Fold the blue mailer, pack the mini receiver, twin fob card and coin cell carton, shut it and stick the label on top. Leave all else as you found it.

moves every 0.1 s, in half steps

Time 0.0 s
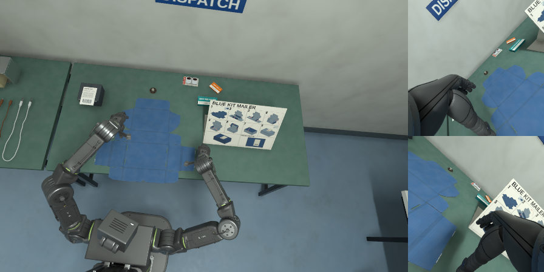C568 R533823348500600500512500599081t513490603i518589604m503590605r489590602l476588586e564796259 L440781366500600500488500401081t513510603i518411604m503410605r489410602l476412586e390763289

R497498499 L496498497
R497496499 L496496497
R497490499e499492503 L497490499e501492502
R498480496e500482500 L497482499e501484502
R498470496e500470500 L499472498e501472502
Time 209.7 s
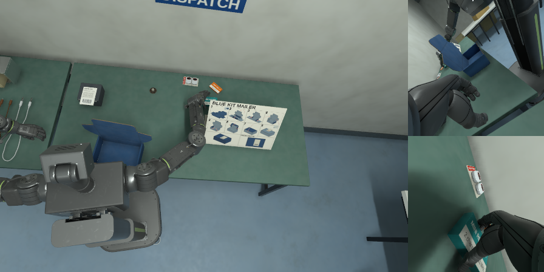C568 R544855448550587500500500600074t513495604i518583606m503581605r489582602l476583588e523793353 L328824362501600499400501495034t512484604i518437606m504437605r490438602l477435592e292770292

Ri500496500m500495500r500496500
Rt500495499m500495500r500496500
Ri500495500m500495500r500495500l500498501
Ri500496500m500495500r500495500
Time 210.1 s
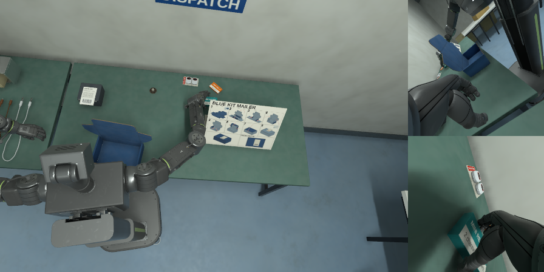C568 R544855448550587500500500600071t513493604i518578606m503574605r489577602l476582589e523793353 L328824362501600499400501495034t512484604i518437606m504437605r490438602l477435592e292770292

Ri500496500m500495500r500495500l500498501
Ri500496500m500501500r500495500l501496501
Ri500496500m500502500r500495500l501496502
Ri500496500r500495500
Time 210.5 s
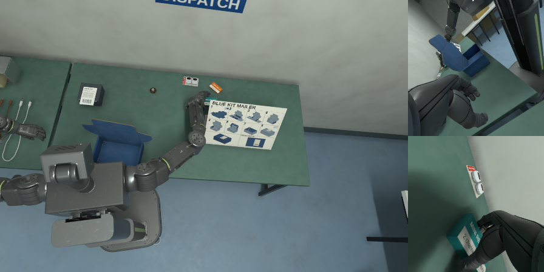C568 R544855448550587500500500600069t513492604i518573606m503572605r489571602l477578591e523793353 L328824362501600499400501495034t512484604i518437606m504437605r490438602l477435592e292770292

Ri500496500r500495500l500493501
Ri500496500r500495500l500493501
Ri500496500r500495500
Ri500496500r500495500l500496500
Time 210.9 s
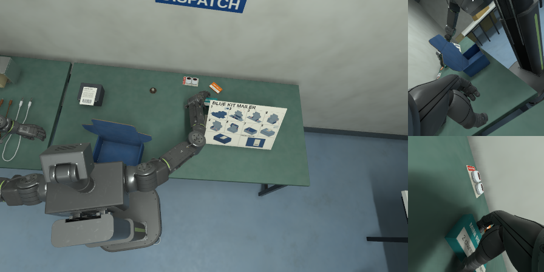C568 R544855448550587500500500600067t513491604i518568606m503574605r489565602l477570592e523793353 L328824362501600499400501495034t512484604i518437606m504437605r490438602l477435592e292770292

Ri500495500r500495500l500496500
Ri500495500r500495500l500496500
Ri500494500r500494500l500496500
Ri500494500r500494500l500496500
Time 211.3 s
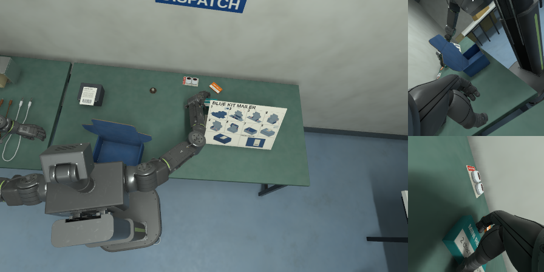C568 R544855448550587500500500600065t513491604i518564606m503574605r489560602l477566592e523793353 L328824362501600499400501495034t512484604i518437606m504437605r490438602l477435592e292770292

Rt500506502i500498500m500499500r500503500l500499500
Rt500516504i500495499m500497500r500505500
Rt500525503i500492497m500494499
Rt501525503i500488497
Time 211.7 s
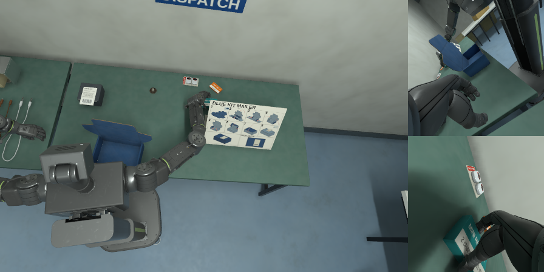C568 R544855448550587500500500600059t512496605i518564606m503571605r489562603l477564592e524793353 L328824362501600499400501495034t512484604i518437606m504437605r490438602l477435592e292770292

Rt501520502i499484497
Rt501515501i499481496m500498500r500497499
Rt501516501
Rt501515501
Rt501516501r501496499
hold
R502492498
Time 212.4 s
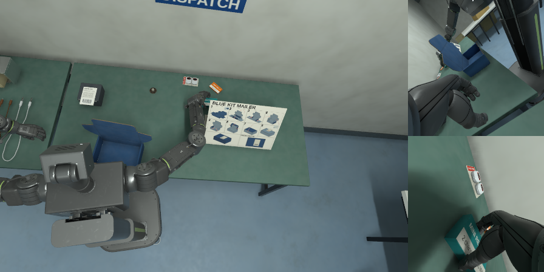C568 R544855448550587500500500600054t513499606i518565606m503567605r489562602l477564592e523793353 L328824362501600499400501495034t512484604i518437606m504437605r490438602l477435592e292770292

R500478498
R496452497
R486422498
R468406495
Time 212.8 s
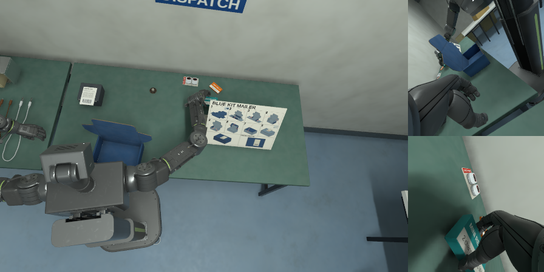C568 R544851448550587500500500600054t513499606i518564606m503567605r490561602l477564592e526791352 L328824362501600499400501495034t512484604i518437606m504437605r490438602l477435592e292770292

R445406492r500498500
R421418491
R402436490e501484506
R393452489e492492513
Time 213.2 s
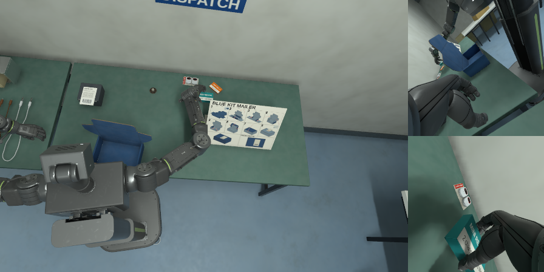C568 R533836447550587500500500600054t513499606i518564606m503567605r490561602l477564592e529787351 L328824362501600499400501495034t512484604i518437606m504437605r490438602l477435592e292770292

R387460488e485496518
R383464487t501516501r500499500l500499500
R383464487
R401470488
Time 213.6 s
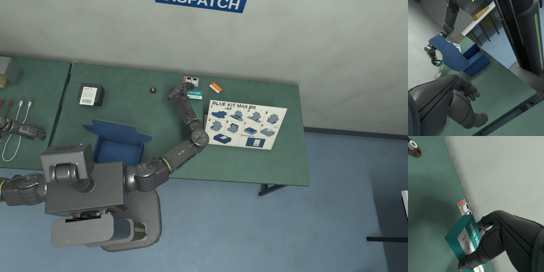C568 R515830446550587500500500600054t513499605i518564606m503567605r490561602l477564592e526787354 L328824362501600499400501495034t512484604i518437606m504437605r490438602l477435592e292770292

R437480491
hold
hold
hold
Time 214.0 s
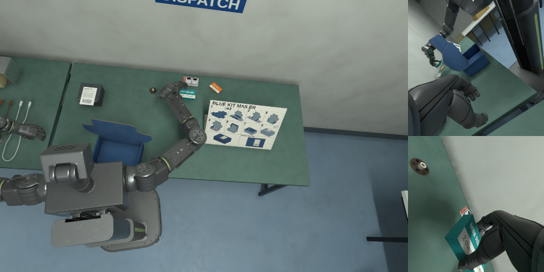C568 R507828445550587500500500600054t513499605i518564606m503567605r490561602l477563592e524787356 L328824362501600499400501495034t512484604i518437606m504437605r490438602l477435592e292770292

hold
B499500500
B493502498
Rt500515501r499500500 B482505494
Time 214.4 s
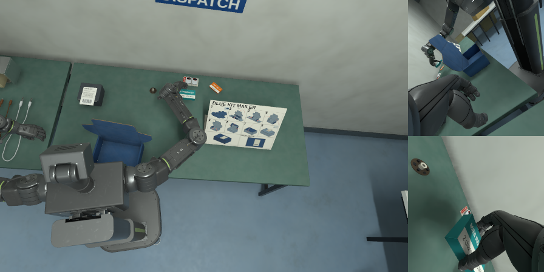C568 R507828444550587499500500600054t513499605i518564606m503567605r490561602l477563592e524787355 L328825361501600499400501495034t512484604i518437606m504437605r490438602l477435592e292770291

B468509489
B456513486
Ri500484497r501500500 B448515483
B443517481
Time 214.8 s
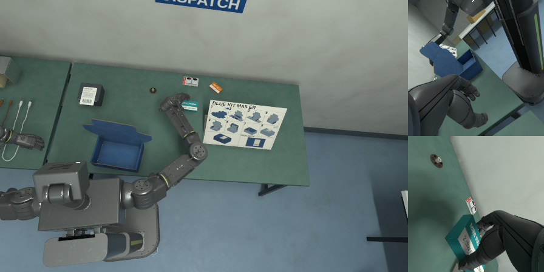C568 R510828426550587498504500600054t513499605i518564606m503567605r489561602l477563592e525787333 L329824349501600499400501499034t512484604i518437606m504437605r490438602l477435592e290769278

B441517480
B443517481
B448515483
Rt502515501r500499499 B456513485
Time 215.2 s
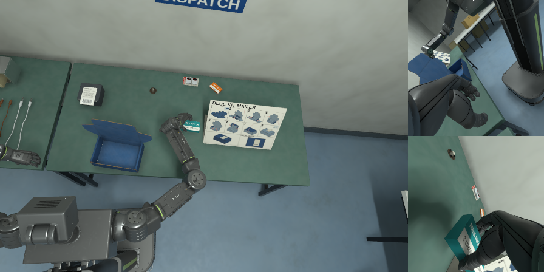C568 R514827395550587495509500600054t512499605i519564606m503567605r490562602l477563592e523787302 L329824329501600499400501505034t512484604i518437606m504437605r490438602l477435592e286770261

B466510489
B479506493
Rt502517501i498482496m500498500r500498500l500498500 B492502497
hold
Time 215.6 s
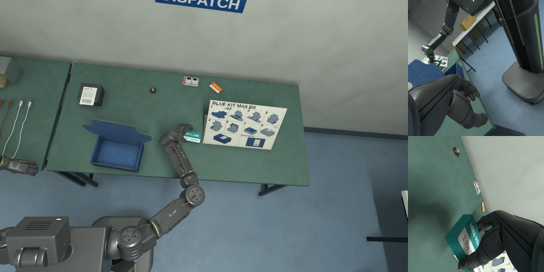C568 R516827378550587494512500599054t513499605i519564606m503567605r490560601l477563592e522787290 L328824318501600499400501508034t512484604i518437606m504437605r490438602l477435592e284770254

hold
hold
Rt500517501r500498500
hold
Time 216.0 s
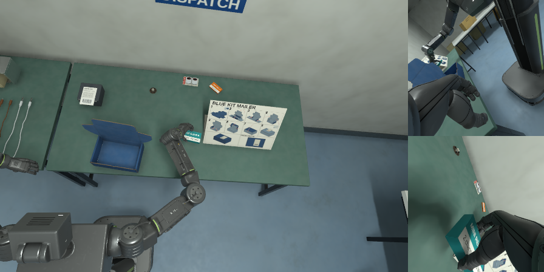C568 R516828380549587494512500599054t514499605i517564606m503566605r490559602l477562592e522787290 L328824319501600499400501508034t512484604i518437606m504437605r490438602l477435592e284770254

hold
Rr500501500
L500500500
hold
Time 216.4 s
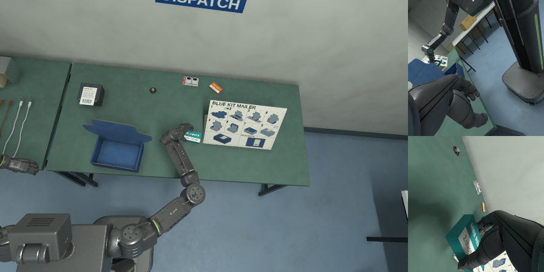C568 R516828379549587493512500599054t514499605i517564606m503566605r490558602l477562592e522787290 L328825319501600499400501508034t512484604i518437606m504437605r490438602l477435592e284770254

hold
R488496474
R477496452
R467496431500494500500
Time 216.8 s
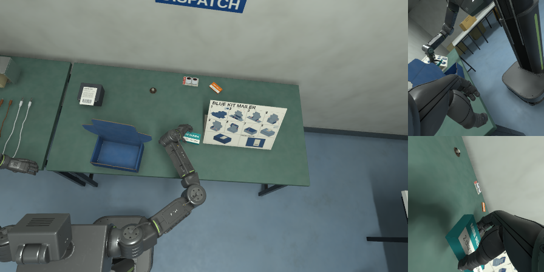C568 R515827378549587494512500599054t514499605i517564606m503566605r490559602l477562592e524787288 L328825319501600499400501508034t512484604i518437606m504437605r490438602l477435592e284770254

R465496423500486500500t499517501r500499500
R464496419500474500500
R464498419498462500500
R464498419498456500500
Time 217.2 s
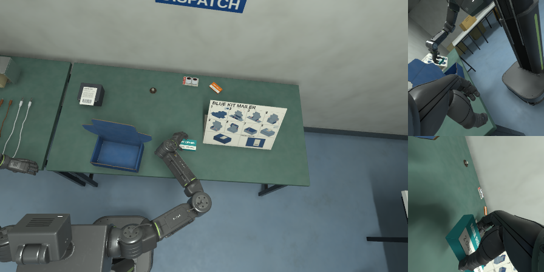C568 R509827366550587499503499600054t512499605i517564606m503566605r490558602l477562592e530786279 L328825319501600499400501508034t512484604i518437606m504437605r490438602l477435592e284770254

R464496419498452500500
R464496419498450502500r500501500
R462496417498450502500
R462496419498450502500
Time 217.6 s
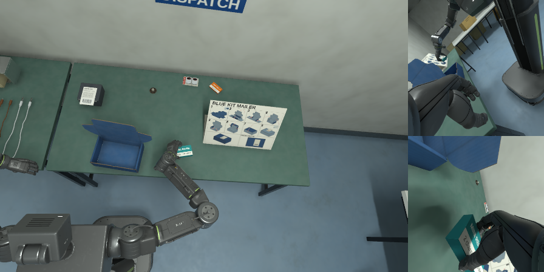C568 R503827354549586512477500597054t512499605i517564606m503566605r490558602l477562592e537779267 L328825319501600499400501508034t512484604i518437606m504437605r490438602l477435592e284770254

R457496423500450500500
R451496427500450500500
R445496433500450500500t501517501r500499500
R437494443498450502500
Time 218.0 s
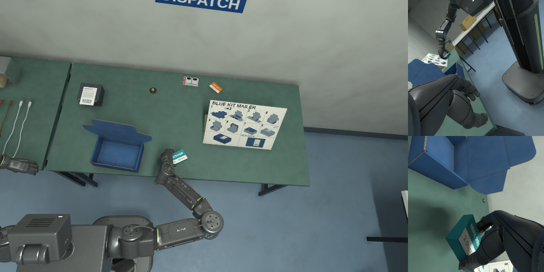C568 R495826342543586526448500585054t512499605i517564606m503566605r490559602l477562592e540772258 L328825319501600499400501508034t512484604i518437606m504437605r490438602l477435592e284770254

R431494453498450502500
R427494465498450502500
R422494475500450500500
R420492484500450500500
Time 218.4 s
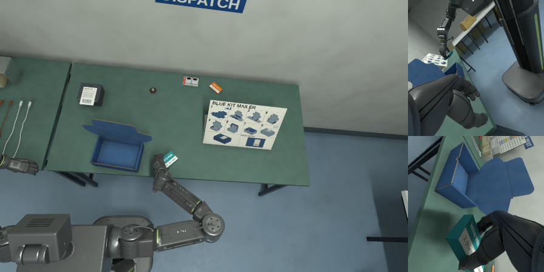C568 R485825336535587535429500571054t512499605i517564606m503566605r490558602l477562592e541770257 L328825319501600499400501508034t512484604i518437606m504437605r490438602l477435592e284770254

R420492490500450500500
R420492496500450502500
R420494500500450502500
R420494504500450502500
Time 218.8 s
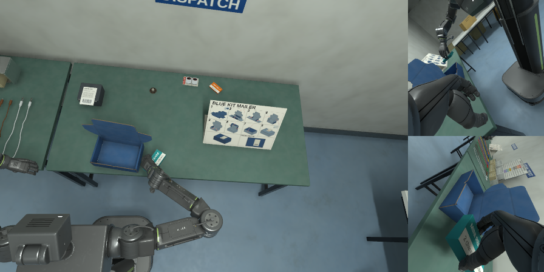C568 R470824335523587544411500545054t512499605i517564606m503566605r490558602l477562592e539775261 L328825319501600499400501508034t512484604i518437606m504437605r490438602l477435592e284770254

R420496506500450500500e481528554
R422496511502452500500t502517501r500501500e473530559
R422498513502458500500e471532561
R422500517500472500500e465538565
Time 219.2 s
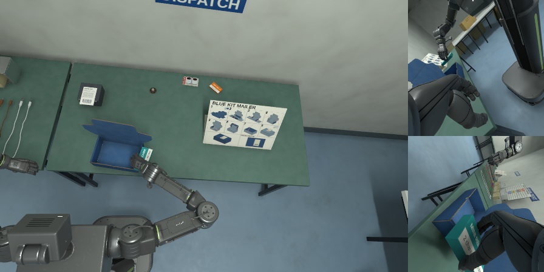C568 R457824337510587549402500520054t513499605i517564606m503566605r490558602l477562592e536780270 L328825319501600499400501508034t512484604i518437606m504437605r490438602l477435592e284770254

R422500521500484502500
R420502522
R422500523
R420500520
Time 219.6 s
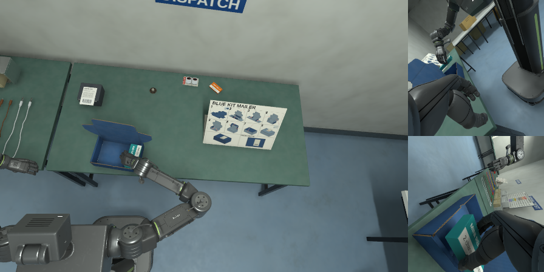C568 R445825341506587549401500513054t513499605i517564606m503566605r490559602l477562592e528787281 L328825319501600499400501508034t512484604i518437606m504437605r490438602l477435592e284770254

R426500521
R446500515
R470498507
hold
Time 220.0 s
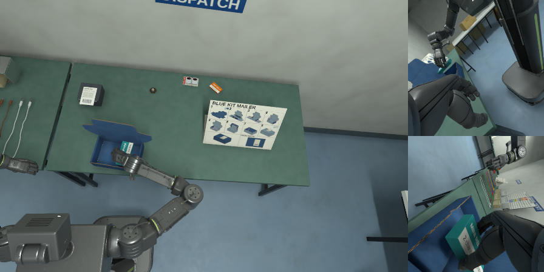C568 R434825344506587549401500513054t513499605i517564606m503566605r490559602l477562592e521791289 L328825319501600499400501508034t512484604i518437606m504437605r490438602l477435592e284770254

hold
hold
hold
R502516506
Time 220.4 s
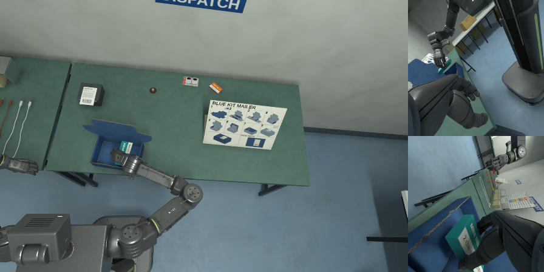C568 R433825344506587549401500513054t513499605i517564606m503566605r490559602l477562592e520792289 L328825319501600499400501508034t512484604i518437606m504437605r490438602l477435592e284770254

R504534514
R504546518
R504554520t500517500r500499500
R504568514
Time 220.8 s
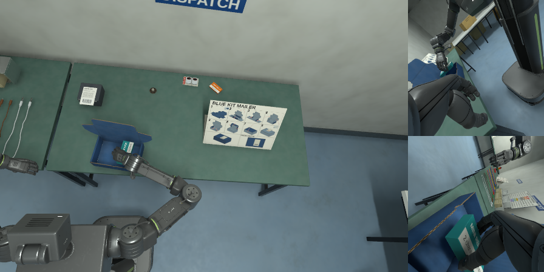C568 R433833348506587549401500513054t513499605i517564606m503566605r490558602l477562592e519794289 L328825319501600499400501508034t512484604i518437606m504437605r490438602l477435592e284770254

R502584508
R502596502
R502600500
R502582500
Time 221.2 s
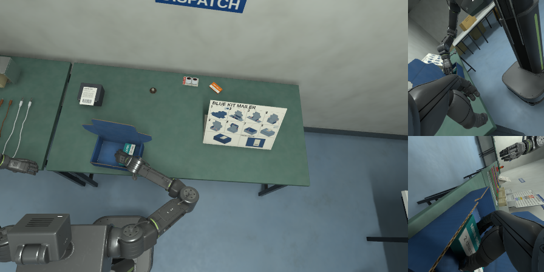C568 R434846349506587549401500513054t512499605i517564606m503566605r490558602l477562592e517800287 L328825319501600499400501508034t512484604i518437606m504437605r490438602l477435592e284770254

R502560498t501513501i500487498r500501500
R502534496t500504501i500496500m500499500
Rt500499500i500501500m500501500l500501500
R502504498t500499500m500502500r500501500l500502500
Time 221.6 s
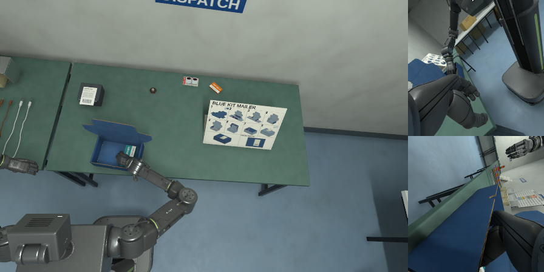C568 R434854348506587549401500513056t512497605i518565606m503566605r490558601l477562592e516803286 L328825319501600499400501508034t512484604i518437606m504437605r490438602l477435592e284770254

Rt500499500i500502500m500503500r500502500l500503500
Rt500498500i500502500m500503500r500503500l500503500
Rt500495499i500507499m500507500r500508500l500507500
Rt500492498i500514499m500514500r500514501l500512499
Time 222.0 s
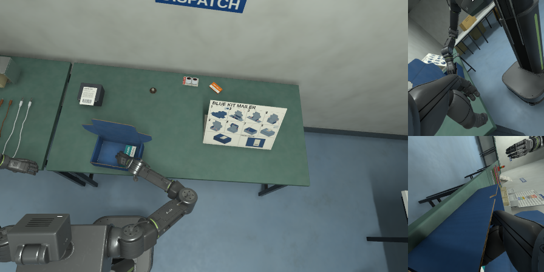C568 R434854349506587549401500513065t513493604i518570606m503572605r490564602l477568592e516803286 L328825319501600499400501508034t512484604i518437606m504437605r490438602l477435592e284770254

Rt500495498i500515499m500513500r500517501l500515497
Rt500498500r500517500
Rt500502501m500503500
Rt500503501i500501500l500503499
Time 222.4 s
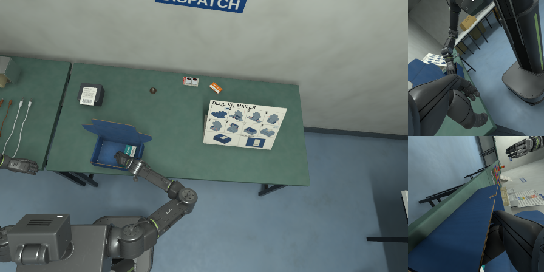C568 R434854349506587549401500513080t512490603i518583605m503583605r490583602l477581589e516803286 L328825319501600499400501508034t512484604i518437606m504437605r490438602l477435592e284770254

Rt500504501
Rt500504501l499502499
hold
Rt500502500
R502500498
